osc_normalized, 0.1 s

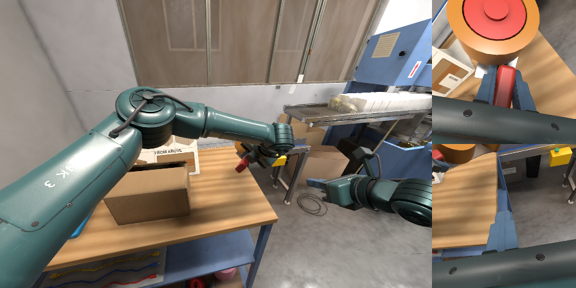R 482 -235 184, 75 35 -57, 42 -91 0, 0. L 587 -43 185, 62 28 -74, -36 -73 -58, 22. Base. Head 8 30. Camera 119 13 506, 86 12 -50, 14 -99 0

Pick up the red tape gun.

[0.000, 0.000, 0.000, 0.000, 0.000, 0.000, 1.00, -0.007, 0.006, 0.092, 0.136, 0.047, -0.133, 1.00, 0.000, 0.000, 0.000, 0.000, 0.000]
